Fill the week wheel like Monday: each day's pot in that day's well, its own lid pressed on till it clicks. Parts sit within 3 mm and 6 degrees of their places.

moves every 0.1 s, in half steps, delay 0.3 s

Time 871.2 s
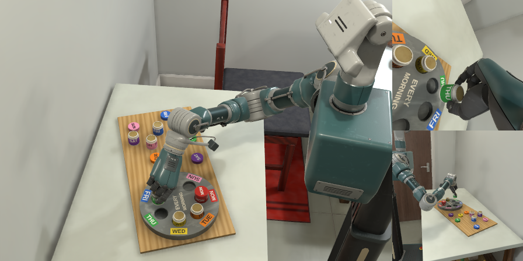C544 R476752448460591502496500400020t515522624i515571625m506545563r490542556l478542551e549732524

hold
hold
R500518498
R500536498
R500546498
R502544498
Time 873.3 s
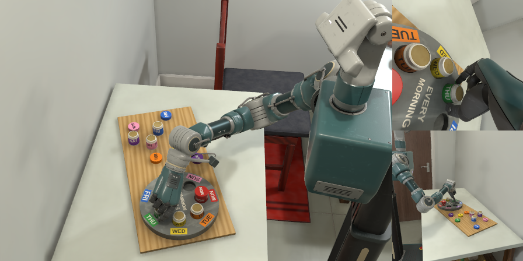C544 R476766448460591502496500400031t515515624i515579625m506544567r491541558l478541552e553737522

R501460504500502500500r500500502l500499504
R500442518500506500500r500500502
R499436539500510500500r500500502
R496446563500514500500e509472543
R493464585500518500500e523472550
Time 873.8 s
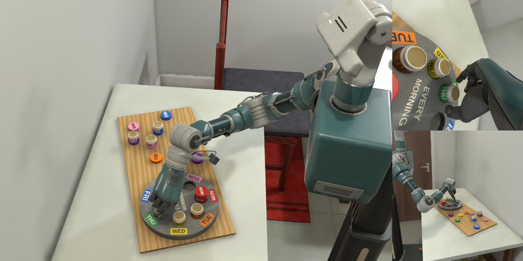C544 R476761449460591502495500400033t515514624i515580625m506543574r490540564l479539559e552735523

R490482596500522500500r500500501e535478551
R492496599500522500500
R492504597500522500500
R492510597500522500500
R490514598500522500500
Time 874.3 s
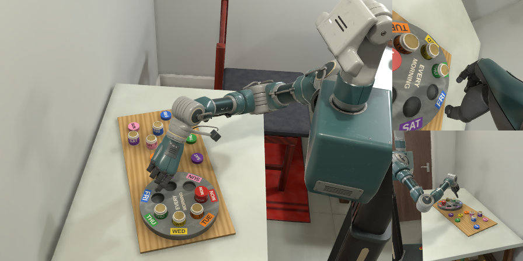C544 R474751469460591508480500402033t515514624i515580625m506543574r491540566l479539560e559729535

R490512598500522500500
R490510598500524500500
R492510599502524500500
R492512599500522500500
R490512598500522500500
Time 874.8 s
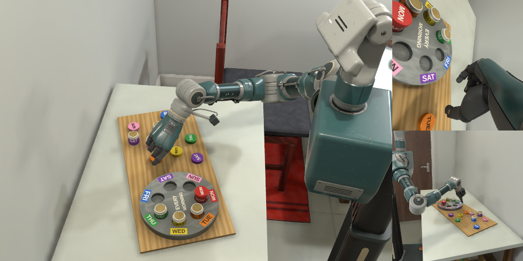C544 R472753496463592515461499408033t515514624i515580625m506543574r491540566l479539560e570726544

R490510598500522500500
R491510594502522500500
R491508586502520500500
R493508574500518500500
R495506558500514500500
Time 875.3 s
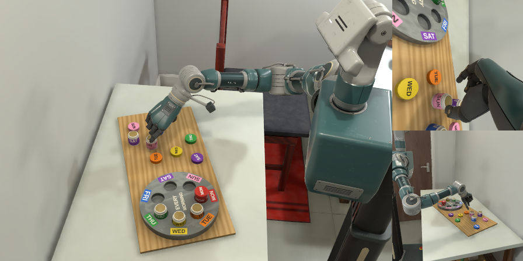C544 R470756522467592522443499418033t515514624i515580625m506543574r491540566l479539560e576722548

R497504540500510500500
R497500520
hold
hold
hold
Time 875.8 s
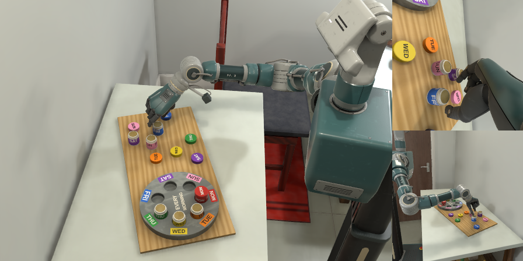C544 R469759539470592526433499426033t515514624i515580625m506543574r491540566l479539560e577721549

hold
R505514495
R508530494
R508538494
R503534497t500503500i500497500
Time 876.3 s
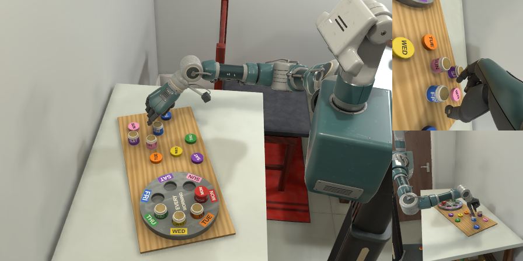C544 R468759539470592526433499426033t515514624i515580625m506543574r491540566l479539560e578721549

R500528498t500508500i500492500
R500520498t500512500i500488500e498502498
R501510496t500511500i500489500e500498502
Rt500503499i500496499
Rt501506498i501493498m500500497r500500497l501501498
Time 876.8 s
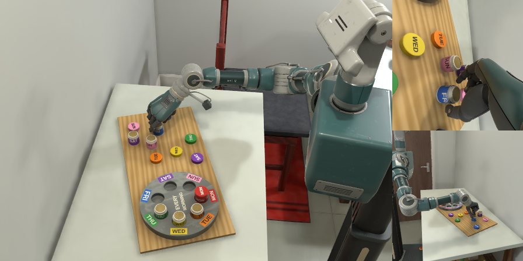C544 R469767539470592526433499426025t515518624i515575626m506543574r491540566l479539560e579723548

Rt501507498i501492498
Rt501509499i501492499m500500497l501500497
Rm500500497r499500497l500500497
R502496498m500500497
R503480497i501492498m500500497r500500497l500500498
R502458492m500500497r500501497l500501498
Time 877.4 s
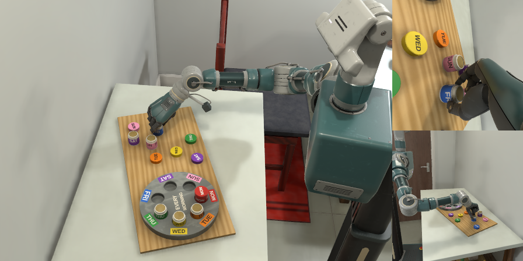C544 R469768539470592526433500426019t515522624i515570625m506543570r491540563l479539557e579723548

R503436478502498500500
R505428458502496500500m500500497r500501497l500501498
R506436430500494500500
R507452405500492500500m500501498r500501498l500501498
R509472389500490500500
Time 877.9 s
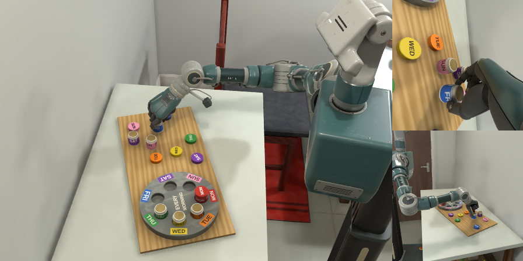C544 R469759536470591526434500425019t515522624i515570625m506544566r490541559l478541554e578720550

R508486385500490500500
R508496385500490500500m500501499r499501499
R508500385500490500500
R508502385500490500500
R508502385500490500500
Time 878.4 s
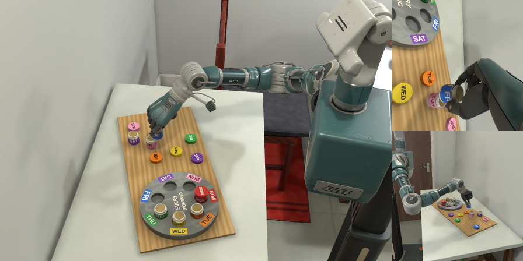C544 R471750508467591524441500420020t515522624i515570625m506545563r490542556l478542551e571724545

R507502387500490500500e460524458
R507504389500490500500e459522456
R507502399500490500500e461520454
R506502409500492500500e467518456
R506502430500494500500e475514464
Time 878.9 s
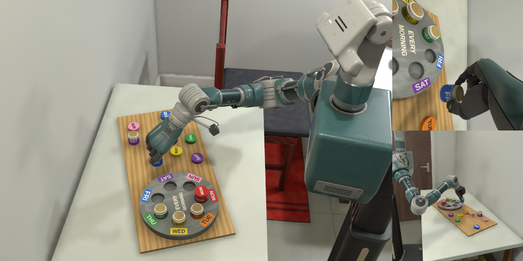C544 R472751481466592521447500415020t515522624i515570625m506545563r489543556l478542551e561731534

R506502448e482510473
R504500472500498500500
hold
hold
hold
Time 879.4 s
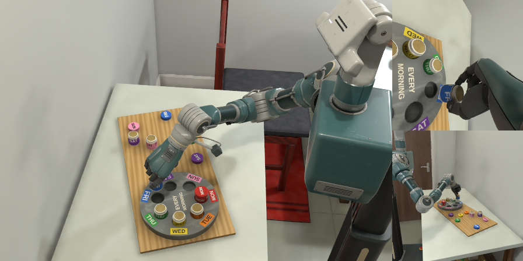C544 R473752462465592519452500412020t515522624i515570625m506545563r489543556l478542551e555735526

hold
R500518498
R502538498
R502548498
R500542498
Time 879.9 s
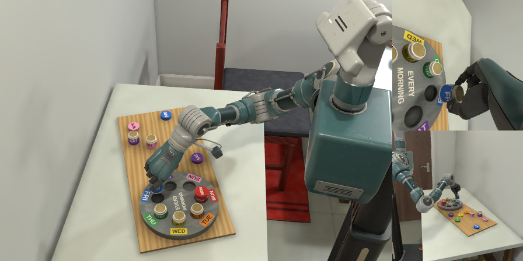C544 R472752462465592519452500412020t515522624i515570625m506545563r489543556l478542551e555735526

R501536496
R501528496
R500520498
R500514498t500506499i500494499
R500512498t500503499i500499500
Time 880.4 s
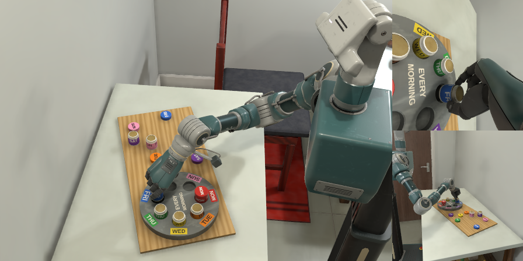C544 R473764462465592519452500412020t515522625i515570625m506545563r489543556l478542551e559738524

R498510498t500501500i500501500
Rt500501500i500503500
Rt500499500i500503500
Rt500499500i500503500
Rt500495500i500506501m500499502r500499501l500499501
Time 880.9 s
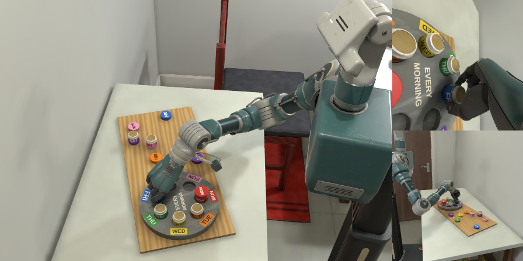C544 R473766462465592519452500412023t515520625i515571625m506545563r489543556l478542551e560739524

Rt500493500i500507501m500499505r501497503l500500503
Ri500505500m500500506r500498506l501498505
Rt500498500m500500506r500499505l501499503
Rm500500506r500500503l501498504
Ri500501500m500499505r500500502
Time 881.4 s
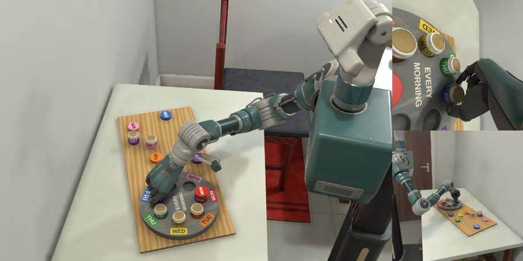C544 R473766462465592519452500412032t515514625i515579626m506544566r490540558l478541553e560739524

R500498498r500500502l501499503
R502484498r500500502l500500502
R502464500r500500502
R493452523r500500502e486476524
R480456553e489466539
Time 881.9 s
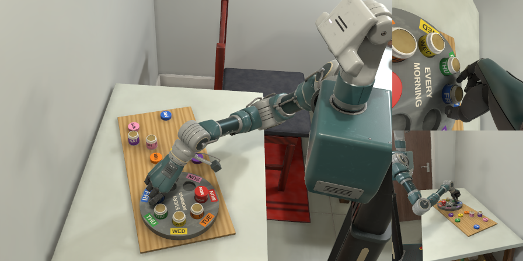C544 R473766462465592519452500412034t515513625i515580625m506544574r490540564l479539559e560739524

R469470581
R464486594500498500500
R462496602
R462502604
R460504604
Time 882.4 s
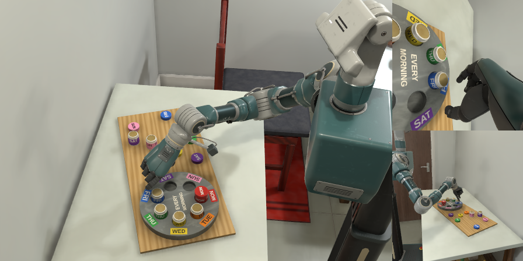C544 R468756475465592519452500412034t515513625i515580625m506544574r490540566l478539559e559731533

R460506602500498500500
R460506602
R460504602
R464504594
R469502583
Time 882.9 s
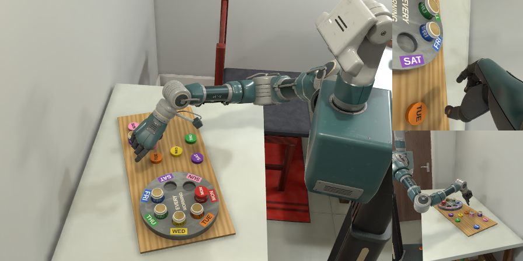C544 R458757502465592518454500411034t515513625i515580625m506544574r490540566l478539559e559725539

R475500564502498502500
R481500547
R490500526
hold
R502498498
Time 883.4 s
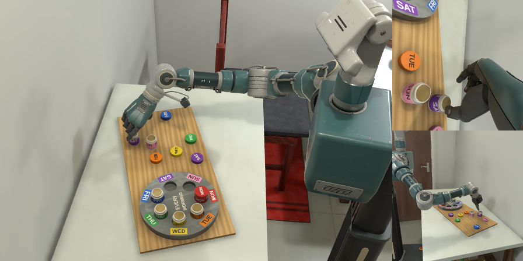C544 R450759524464591518454499411034t515513625i515580625m506544574r490540566l478539559e555720541

hold
R502500498
R503512497
R503528497
R503536497
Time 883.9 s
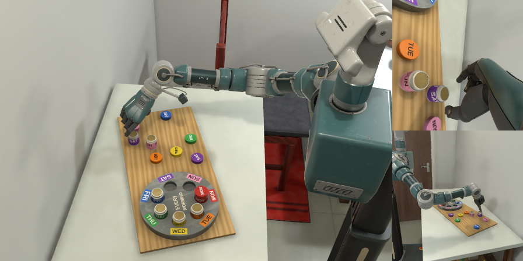C544 R449759527463591518454500411034t515513625i515580625m506544574r490540566l478539559e555720541

R501534496t500501500i500498500
R501528496t500507500i500493500
R501522496t500512500i500488500
R502512498t500512500i500488500
R502504498t500502500i500498500
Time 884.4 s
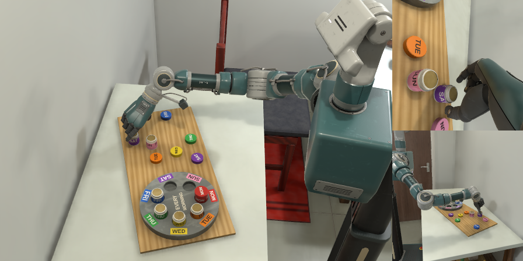C544 R449766527464591518454500411033t515513625i515579625m506544574r490540566l478539559e555723539

Rt501504499i501495499m500500499r500501499l501500499
Rt501507498i501492498m500500497r500500497l501500497
Ri501492498
Rt501509498i501490498m500500497r500500497l501500497
Rm500500497r500500497l501500497
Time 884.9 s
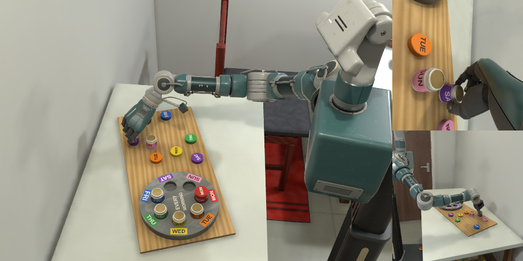C544 R449769527464591518454500411020t515522625i515571625m506544573r490540565l479539558e556723538

R503484497m500500497r500500497
R503464495m500500497r500500497l500500498
R513446480500498500500
R525440461500494500500m500500497r500501497l500501498
R541448438500490500500
R550462423500488500500m500500497
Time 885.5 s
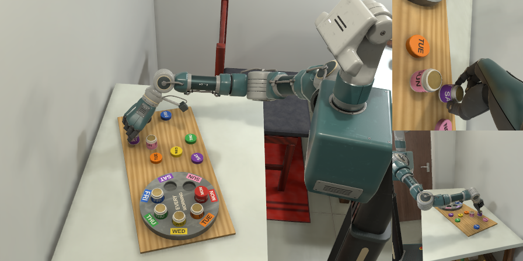C544 R449764526464591518454500411019t515522624i515570625m507544567r490540560l479539554e556722540

R557476412500488498500m500501498r499501499l500501499
R557484411500488498500
R558492409500486500500
R559496411500486500500m500501499r500502499l500501499
R559496411500486500500
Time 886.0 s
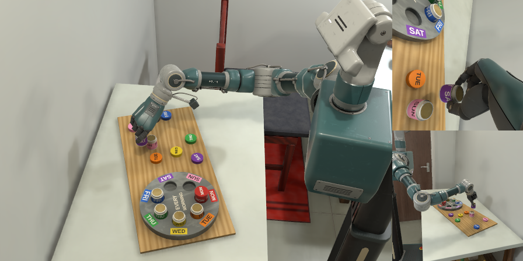C544 R460754508462591515463500407020t515522624i515570625m507544564r490541557l479541552e562722543

R557496411500486500500
R552496417500488500500
R548496427500490500500
R538496441498490500500
R529498455498492498500
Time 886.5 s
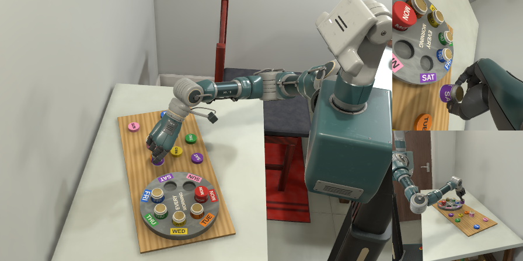C544 R475752485460591511474500403020t515522624i515570625m507545562r490543556l478542551e566726541

R516498473
hold
hold
hold
hold
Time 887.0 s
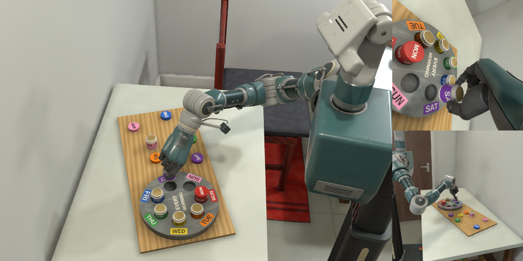C544 R482752473461592508480500402020t515522624i515570625m507545562r490543556l478542551e565728539

R500520498
R500538498
R500544498
R500536498
R500528498
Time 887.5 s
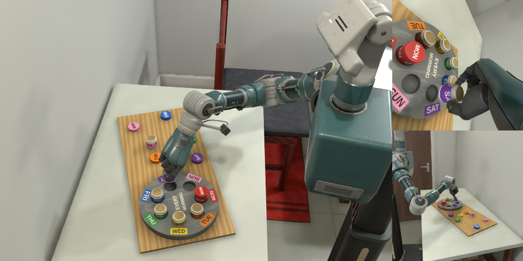C544 R482756474461592508480500402020t515522624i515570625m507545562r490543556l478542551e567729539

R503520497
R501516496
R500516498
R500514498
R502510498t500507499i501493499e503498505
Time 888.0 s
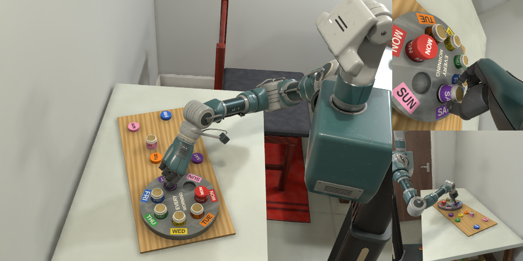C544 R482763474461592508480500402020t515522624i515570625m507545562r490543556l478542551e569732538

R503506497t500502500i500498500e501496504
R500504498t500499500i500501500
Rt500499500i500501500
Rt500498500i500502500
Rt500498500i500502500
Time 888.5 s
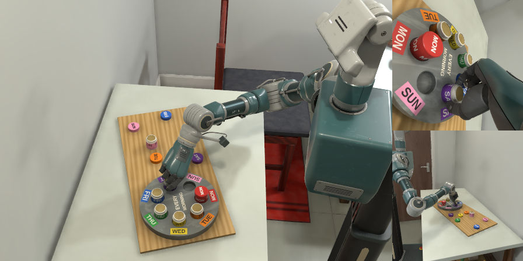C544 R482766474461592508480500402022t515521624i515571625m507545562r490543556l478542551e569732538

Rt500495500i500506500m500499502r500499501l500499501
Rt500494500i500507500m500499505r500497503
Rm500499506r500498506l501498505
Rm500500506r500499504l501499504
R502496498m500500506r500500503l501499506
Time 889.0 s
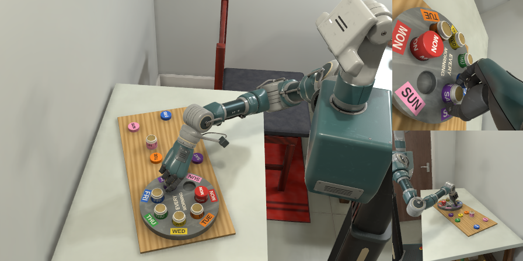C544 R482766474461592508480500402030t515516624i515577625m507544565r490541557l478541551e569732538

R502480498m500499505r500500502
R500462502r500500502l500499503
R493452521500504500500r500500502
R483450545500508500500r500500502l500500501
R475464572500512500500r500500502
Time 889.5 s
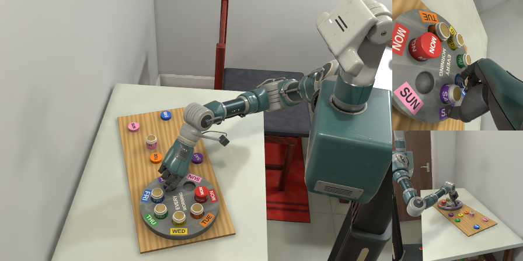C544 R482762474461592508480500402033t515514624i515580625m507543573r490540563l479539558e568731538

R468482587500514498500r500500502
R464498594500516498500
R462504594500516498500
R464508594500516500500
R465508592498516500500
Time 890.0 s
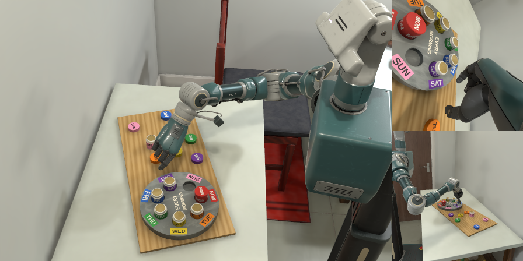C544 R474755496463592512469500405033t515514624i515580625m507543574r490540566l479539559e569725544

R468508585500516498500
R473508574500514498500
R479506555500510500500
R485502540500508500500
R491500521
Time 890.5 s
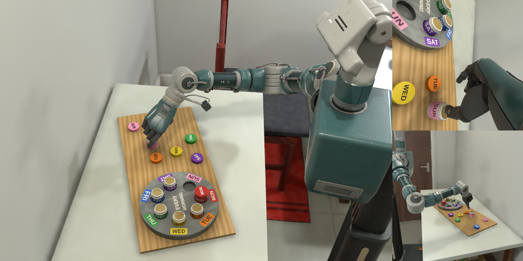C544 R467758517466593516457500410033t515514624i515580625m507543574r490540566l479539559e569721546

hold
hold
hold
hold
R503516495
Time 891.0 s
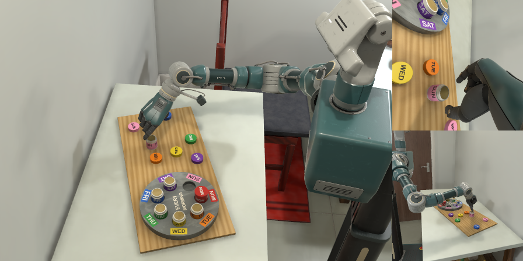C544 R464758523467593517454500411033t515514624i515580625m507543574r490540566l479539559e568721547

R504532493
R504540493
R501534496t500503500i500497500
R500528498t500509500i500491500
R500520498t500512500i500488500
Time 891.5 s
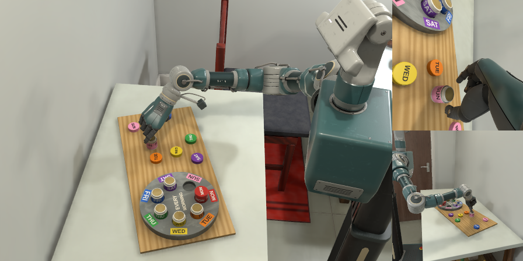C544 R465763522467593517454500411033t515514624i515580625m507543574r490540566l479539559e569723545

R502510498t500511500i500492500
Rt501503499i501496499r500500499
R500500498t501506498i501492498m500500497r500500497l500500497
Rl501500497
Rt501508498i501491498m500500497r500500497
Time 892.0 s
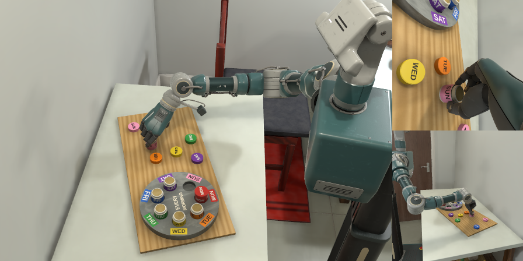C544 R465768522467593517454500411020t515522625i515572626m507543574r490540566l479539559e569724544

Rm500500497r500500497l501501498
R502496498m500500497l501501498
R503480495m500500497r500500497l500500498
R509460490m500500497r500500497l500500498
R521446470502494500500
R539448447500490500500m500500497r500501498l500501498
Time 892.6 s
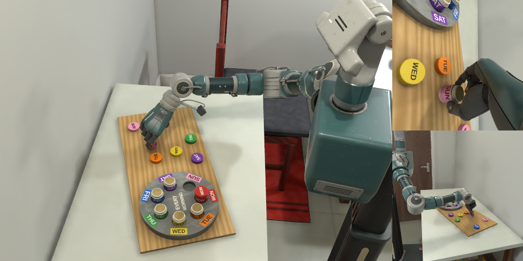C544 R465767522467593517454500411019t515522624i515570625m507543568r490540561l479540555e569724545

R552458424500488500500
R561470411500486500500
R565480406500484500500m500501499r500501499l500501499
R567486405500482500500
R567490405500484498500
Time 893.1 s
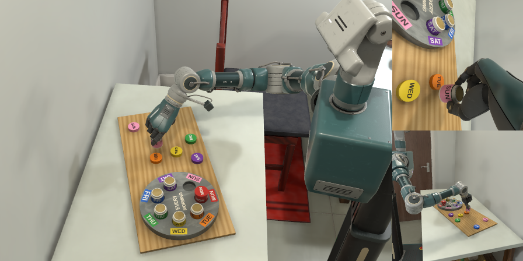C544 R473756510465593515460500408020t515522624i515570625m507543564r490541558l479541552e574722548

R565492406500484498500m500501499r499501499
R556490414500486500500
R552492426500486500500
R540494441500490500500e497506495
R531496456498492500500
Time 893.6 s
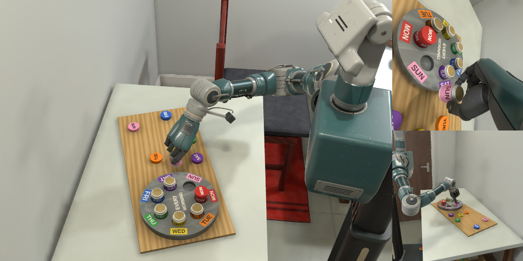C544 R489753485463593510474500403020t515522624i515570625m507545563r490542557l478542551e576725546

R516496475
hold
hold
hold
R501518496
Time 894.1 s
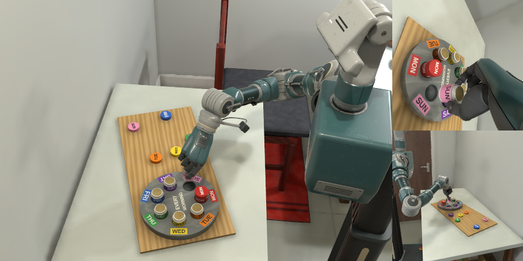C544 R496752474463593507481500402020t515522624i515570625m507545563r490542556l478542551e575726545

R501538496
R501544496
R500536498
R501526496
R503520497
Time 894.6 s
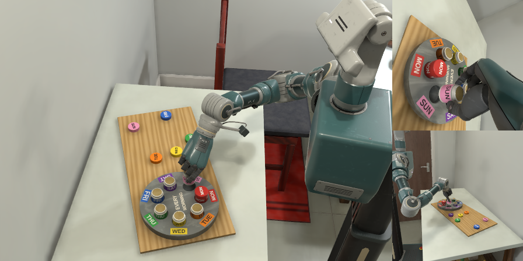C544 R496758474463593507481500402020t515522624i515570625m507545563r490542556l478542551e577728544

R500516498
R500516498
R500514498
R502514498t500507499i501494499r500501499
R501512496t500503500i500499500r500501500
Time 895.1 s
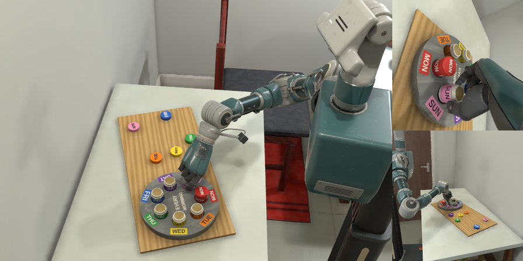C544 R496763473463593507481499402021t515521624i515569625m507545563r490542556l478542551e579730543

Rt500501500i500502500r500499500
R499504496t501500500i500503500r500499500
Rt501500500i500503500
Rt500499500i500503501
Rt500495500i500506501m500499502r500500501l500499501
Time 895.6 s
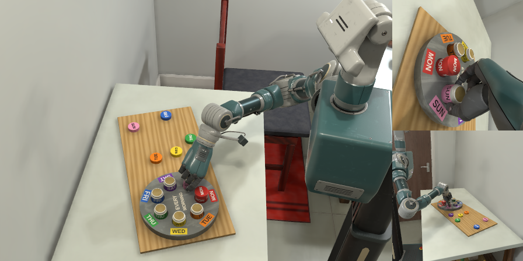C544 R496766473463593507481500402023t515519624i515571625m507545563r490542556l478542551e580731542

Rt500494500i500507500m500499506r500499504l500498504
Rm500498507l500499503
Ri500503500m500499507r500499506l501498503
R502498498500500498500t500501500i500500501m500500506l501498503
R504496499499504487500i500499500r500500504
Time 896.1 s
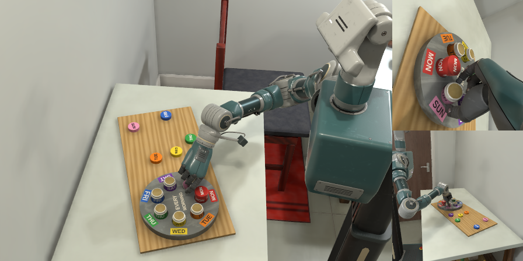C544 R496766473463593507481500402032t515514624i515579625m507543568r490541560l478540554e580731542

R506496499496506481500r500500502
R509496498496506481500r500500502l500500501
R509496498497504487500
R507496497499502494500l500501501
Rl501501501
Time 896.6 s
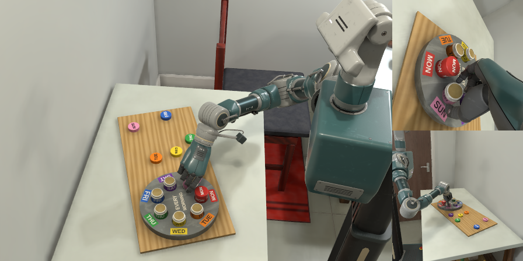C544 R498765473473596506478500403031t516515624i515578625m507543574r490540565l479538558e577730542

hold
R500500498t500503500i500497500l500500501
Rt500509500i500491500l500500501
Rt499512500i500488500
Rt499501500i500498500
Rt500503499i501497499m500500499r500500499l500500499
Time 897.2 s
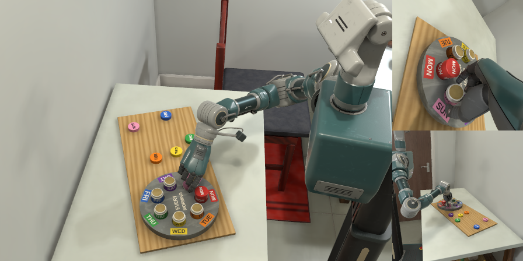C544 R499765473476597506477500403029t516516624i515577625m507543574r490540566l479539559e577730542

Rt501507498i501493498m500500497r500500497l501500497
Ri501493499
Rt501508499i501493499m500500497r500500497l501501497
Rm500500497r500500497l501500497
Ri500492498m500500497l500500498
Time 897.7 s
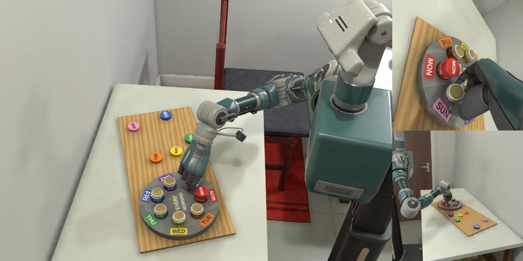C544 R498765474476597506477500403020t515522624i515571625m507544572r490540564l479539558e577730542

Rm500500497r500500497l500500498
hold
Rm500500497r500501497l500501498
R500496498500500498500
R498488498500500490500i501493499m500500497l500501498
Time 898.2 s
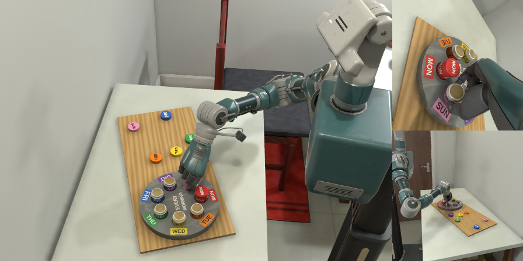C544 R499765474476597506477500403020t516522624i515570625m507544567r490540560l479539554e577730542

R495478497498500481500m500501498r500501499
R492478498497500477500
R492482500498500475500
R494488501498500473500t500508499m500501499r499501499l500501500
R492492500498500471500
